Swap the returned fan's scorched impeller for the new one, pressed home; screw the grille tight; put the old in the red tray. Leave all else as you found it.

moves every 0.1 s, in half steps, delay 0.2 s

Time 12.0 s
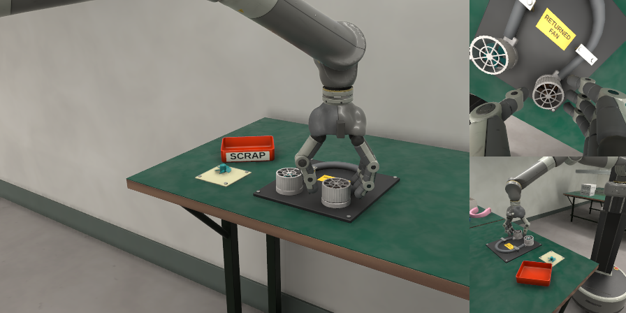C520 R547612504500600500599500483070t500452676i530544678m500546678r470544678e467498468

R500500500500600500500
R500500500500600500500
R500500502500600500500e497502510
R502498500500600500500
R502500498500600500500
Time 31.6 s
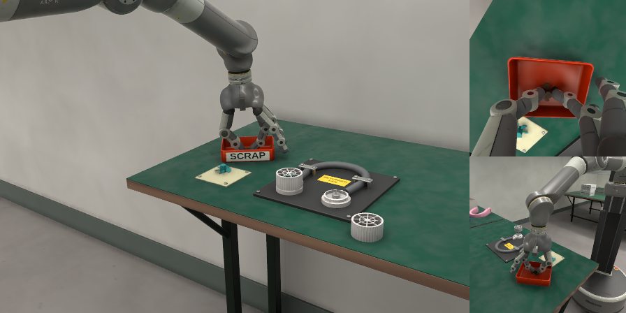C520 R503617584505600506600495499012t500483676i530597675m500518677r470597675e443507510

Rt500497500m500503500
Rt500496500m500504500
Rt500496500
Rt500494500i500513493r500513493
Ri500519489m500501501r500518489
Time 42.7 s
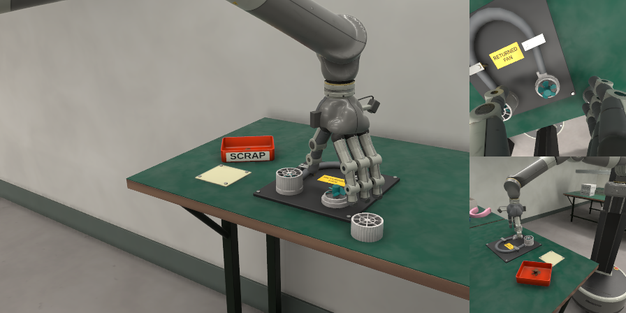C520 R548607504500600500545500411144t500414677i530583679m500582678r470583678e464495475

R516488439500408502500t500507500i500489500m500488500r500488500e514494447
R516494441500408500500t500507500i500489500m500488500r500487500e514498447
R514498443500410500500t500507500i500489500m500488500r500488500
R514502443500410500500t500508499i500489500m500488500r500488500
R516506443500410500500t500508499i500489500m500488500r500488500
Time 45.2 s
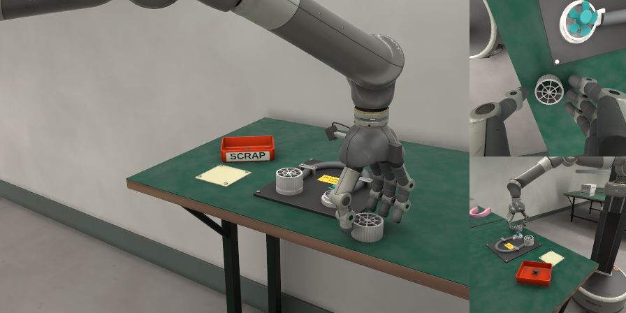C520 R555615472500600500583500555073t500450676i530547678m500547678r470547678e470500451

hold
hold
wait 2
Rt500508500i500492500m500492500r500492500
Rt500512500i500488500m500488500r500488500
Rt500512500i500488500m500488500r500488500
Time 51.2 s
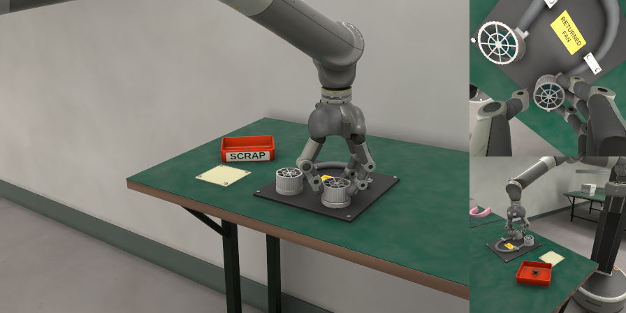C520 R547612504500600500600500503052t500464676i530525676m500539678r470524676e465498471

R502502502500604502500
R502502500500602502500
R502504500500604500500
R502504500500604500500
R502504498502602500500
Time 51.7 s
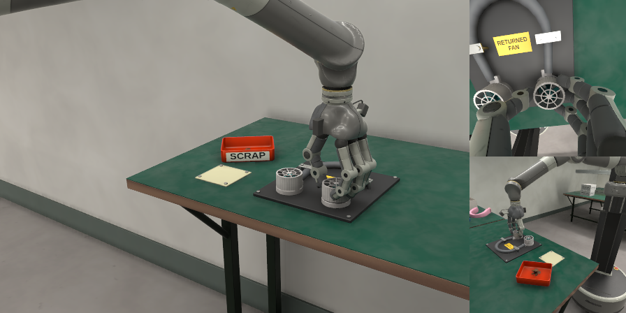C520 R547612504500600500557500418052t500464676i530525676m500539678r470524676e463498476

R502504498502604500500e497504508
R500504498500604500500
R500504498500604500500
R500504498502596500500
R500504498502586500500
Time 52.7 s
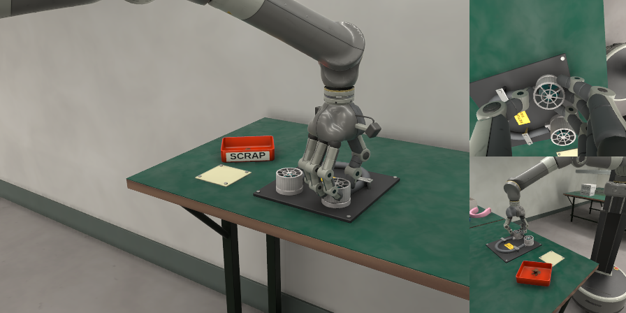C520 R548612504500600500414500449052t500464676i530525676m500539678r470524676e461501484

Rt500505499i500499500m500495500r500499500
R498504498500500500500t500499500i500501500m500501500r500501500
Rt500498500i500502500m500502500r500502500
Rt500497500i500504500m500504500r500504500
Rt500496500i500506500m500504500r500507500
Rt500489500i500518501m500509500r500520501
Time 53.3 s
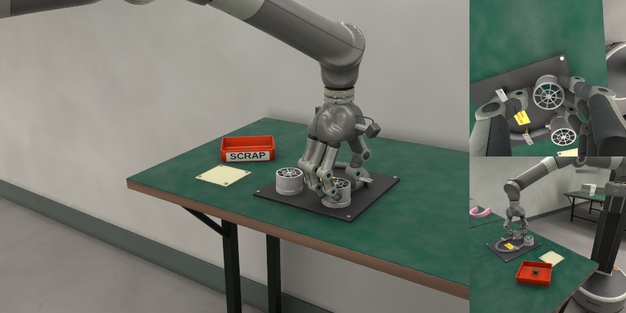C520 R548612504500600500414500449056t500461676i530526677m500541678r470525676e461501483

Rt500489500m500505500r500518501
Rt500494500m500501500r500513501
Rt500499500
R500498500500492500500
R500498500500464500500
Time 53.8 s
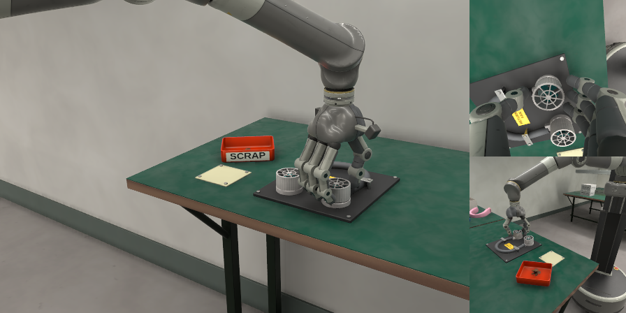C520 R548613504500600500414500449072t500452676i530544678m500547678r470544678e461501483

R500500500500434500500
R498500500500412500500
R498498502500402500500
R498498502500400500500
R498500500502398500500e510492477
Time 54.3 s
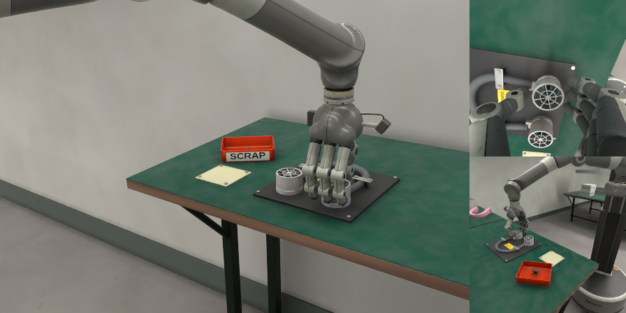C520 R547613504500600500453500412070t500452676i530544678m500546679r470544678e462500482

R500500500502398500500
R500498500500400500500
R498498500500400500500
R498498500500398500500
R500500498500398500500
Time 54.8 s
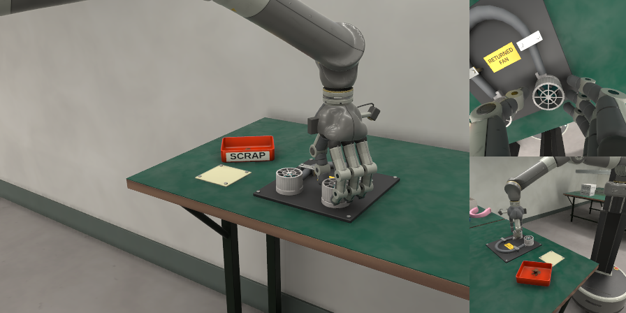C520 R547612504500600500547500412070t500452676i530544678m500546679r470544678e463499477

R500500500500398500500
R498500498500398500500
R498498498500400500500
R498498498500400502500
R500500500500400502500e505508478
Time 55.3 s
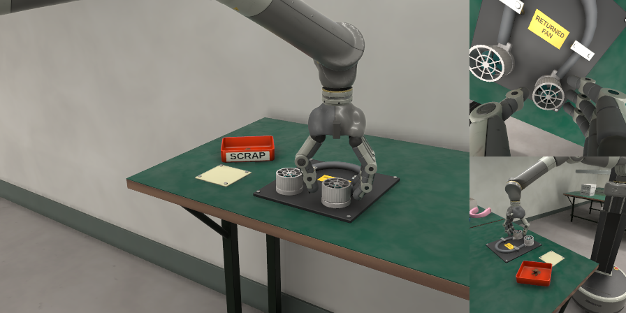C520 R547612504500600500600500490070t500452676i530544678m500546679r470544678e465498473

R500500500500398500500
R500500498500398500500
R500498500500400500500
R500500498500400500500
R502500500500398500500
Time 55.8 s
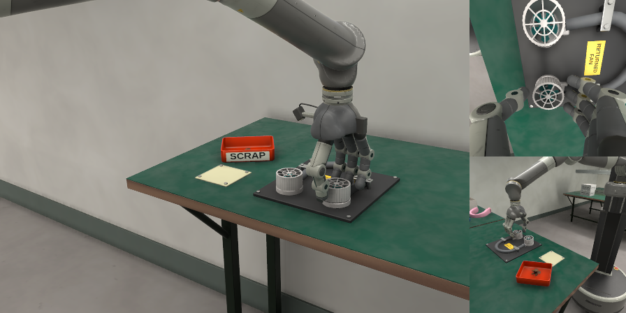C520 R547612504500600500564500577070t500452676i530544678m500546679r470544678e466498468

R502500500500400500500
R500500500500402500500
R500498500500404500500
R500498500500412500500
R502500500500424500500
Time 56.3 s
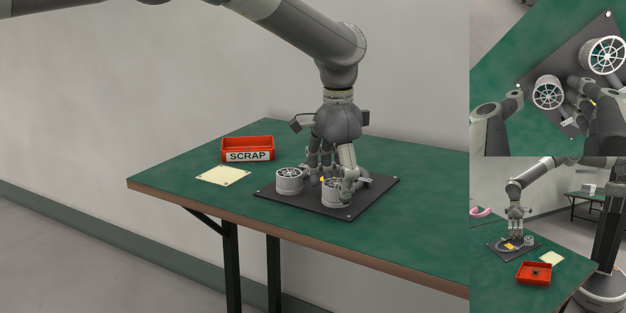C520 R547612504500600500473500596070t500452676i530544678m500546679r470544678e467500464

R502500500500454500500
hold
hold
hold
Rt500509500i500492501m500491500r500492501
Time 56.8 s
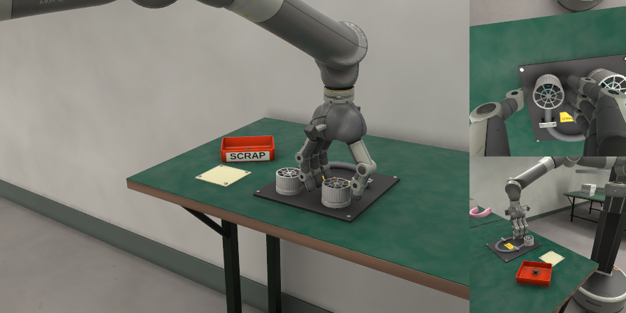C520 R548612504500600500433500575070t500452676i530544678m500546679r470544678e468501463

Rt500512500i500488501m500488500r500488501
Rt500512499i500488500m500488499r500488500
Rt500512500i500488500m500492500r500488500
Rt500501500i500496500m500498500r500496500
Rt500509498i500498499m500493499r500497499
Rt500517495i500495498m500487497r500495498
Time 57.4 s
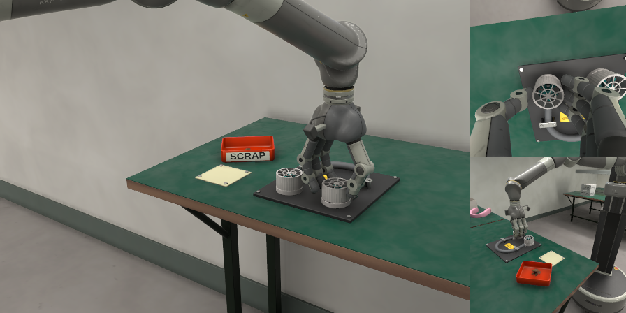C520 R548612504500600500434500575054t500461676i530532678m500539679r470532678e468501463

Rt500525492i500491497m500484496r500491497
R498500502500512500500m500484496
R498500502500532500500t500525492i500492498m500479495r500493498
R496500502500558500500i500492498
R496500502500584500500e492486528
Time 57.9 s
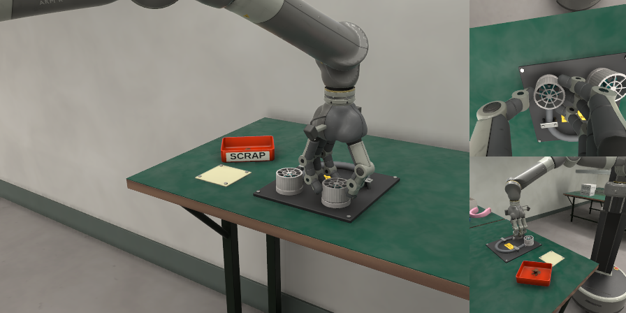C520 R548612503500600500437500577052t500465675i530527677m500540679r470525676e468501463

R496500504498598500500
R498498504498602500500
R498498504500602500500
R498500504500602500500
R500500504500602500500
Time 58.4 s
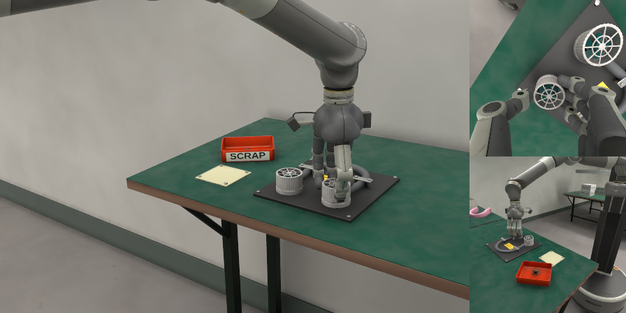C520 R547612503500600500509500600051t500465675i530526677m500539678r470525676e466499468

R500500504500602500500
R500500504500600500500
R502500504498600500500
R502500504498602500500
R502500504500604500500
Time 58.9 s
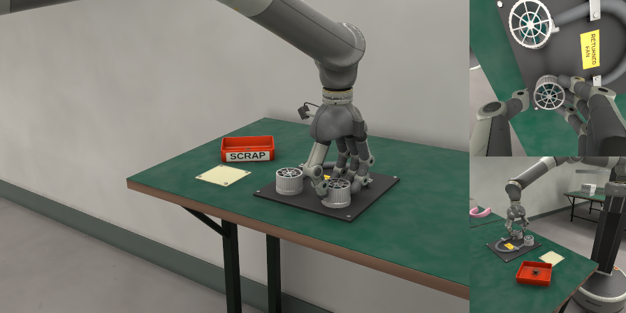C520 R547612504500600500587500549051t500465675i530526677m500539678r470525676e465498473

R502500502500606500500
R502500502500606500500
R502500502500606500500
R504500500500608500500
R504500500500608500500
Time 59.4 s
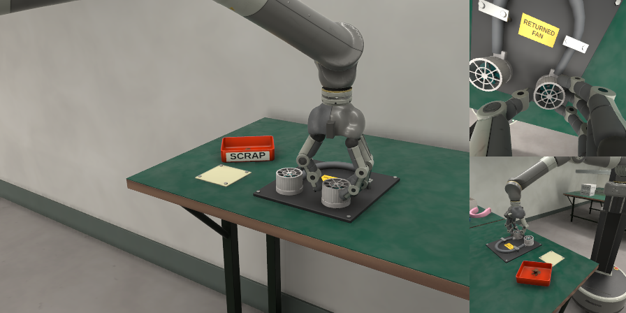C520 R547612504500600500589500454051t500465675i530526677m500539678r470525676e463498478

R502500498500606500500
R502500498500606500500
R502500498500606500500
R500500498500602500500
R500500498500588500500
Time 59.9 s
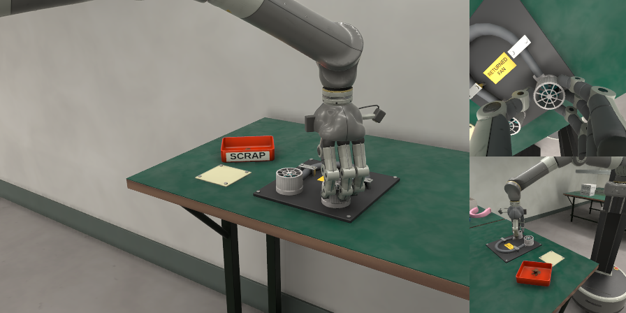C520 R547612505500600500506500400051t500465675i530526677m500540678r470525676e461500483

R500500496500570500500
R498500496500554500500
R498500498500544500500
R498500498500534500500
R496500498502528500500
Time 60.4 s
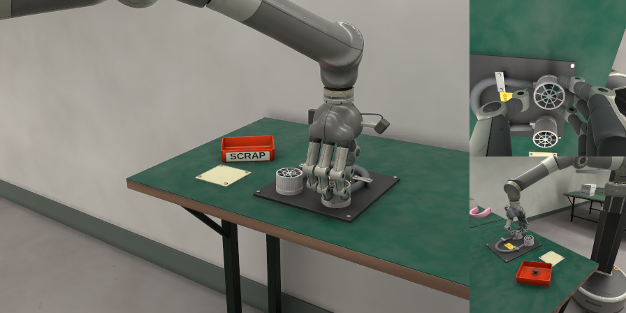C520 R548612505500600500435500424051t500465675i530526677m500539678r470525676e459503487

R496500498502518500500i500496499r500493498
R496500498500510500500
hold
hold
Rt500518495i500498499m500484497r500494499
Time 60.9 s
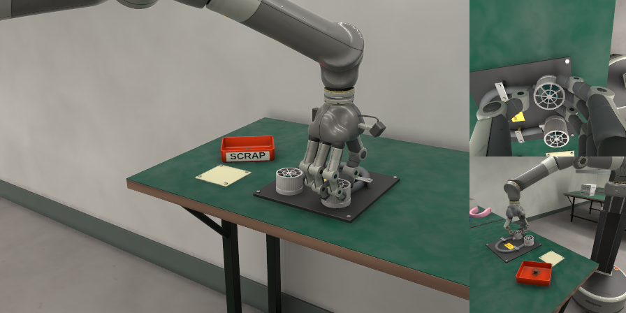C520 R548612504500600500423500437051t500465675i530523676m500540678r470526676e459503487

Rt500506499i500499500m500494500r500498500
Rt500499500i500501500m500501500r500501500
Rt500498500i500502500m500502500r500502500
Rt500497500i500504500m500503500r500504500
Rt500497500i500505500m500504500r500505500
Rt500488500i500520501m500511500r500517501
Rt500482499i500523501m500513499r500520501
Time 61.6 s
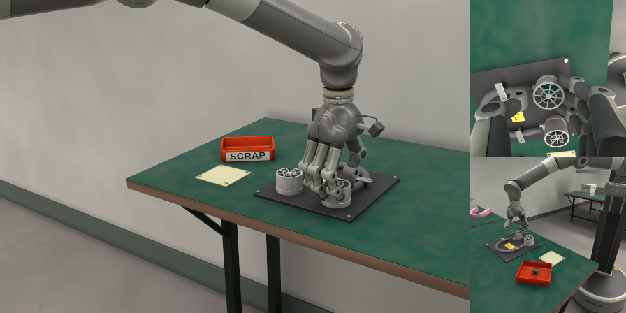C520 R548612504500600500421500438057t500461676i530525676m500541679r470528677e459502488

Rt500486500m500508499
Rt500494500m500501500r500510501
Rm500498500r500504500
Rr500502500
R500496500t500501500i500501501
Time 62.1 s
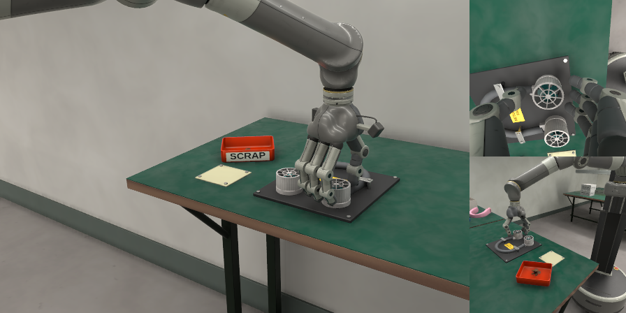C520 R547613504500600500421500439084t500446676i530549678m500553678r470548678e459502488

R500484500500496500500r500501500e500484494
R498468500500494500500
R498454498
R498448498
R500450500
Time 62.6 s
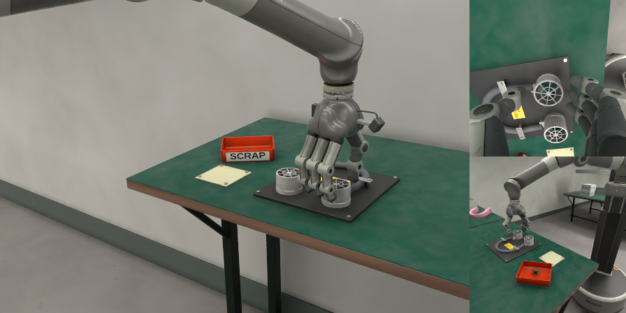C520 R548609504500600500422500437081t500447676i530550678m500551678r470550678e459499487

R500456500
R500466500
R500474502
R498488500
R500496500
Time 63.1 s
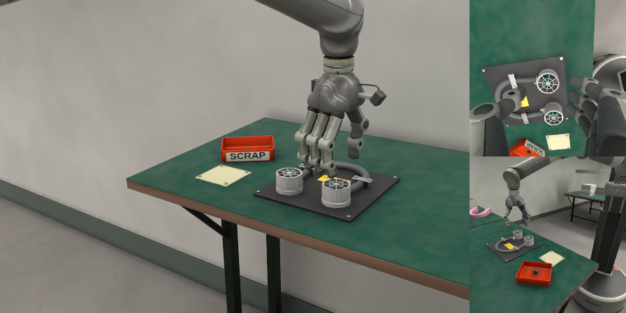C520 R547596504500600500423500437081t500447676i530550678m500551678r470550678e457490487

hold
hold
hold
hold
hold
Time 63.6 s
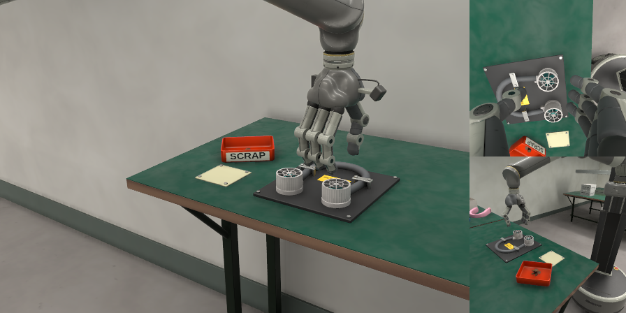C520 R547595504500600500423500437081t500447676i530550678m500551678r470550678e457490487

hold
hold
hold
hold
hold
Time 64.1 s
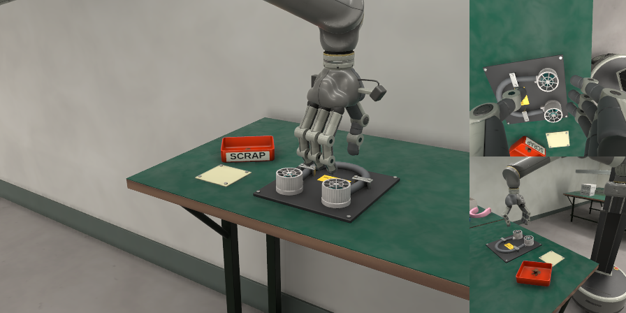C520 R547595504500600500423500437081t500447676i530550678m500551678r470550678e457490487

done
